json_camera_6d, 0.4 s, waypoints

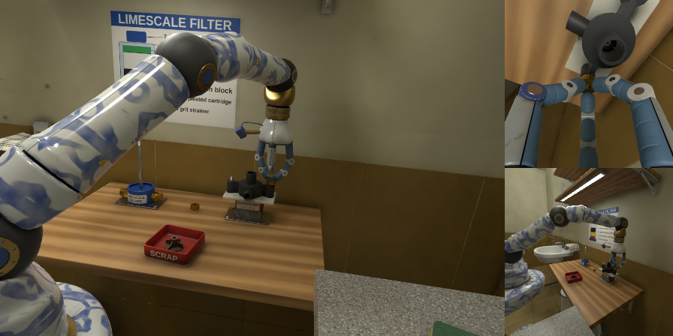R 50 20 869, -7 95 31, 21 -29 93, 11, tips 0 -13 143, 11 7 144, -12 6 145. Base. Camera 414, 7 -95 -32
{"arm": {"position": [0.050, 0.020, 0.869], "rotation": [-0.976, -0.128, 0.175, 0.205, -0.294, 0.933], "gripper": 0.011, "thumb": [0.000, -0.013, 0.143], "index": [0.011, 0.007, 0.144], "middle": [-0.012, 0.006, 0.145]}, "base": [0.000, 0.000, 0.000]}

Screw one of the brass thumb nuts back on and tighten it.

{"arm": {"position": [0.049, 0.024, 0.868], "rotation": [-0.457, -0.304, 0.836, 0.886, -0.077, 0.457], "gripper": 0.030, "thumb": [0.000, 0.014, 0.124], "index": [-0.024, -0.013, 0.110], "middle": [0.023, -0.014, 0.111]}, "base": [0.000, 0.000, 0.000]}
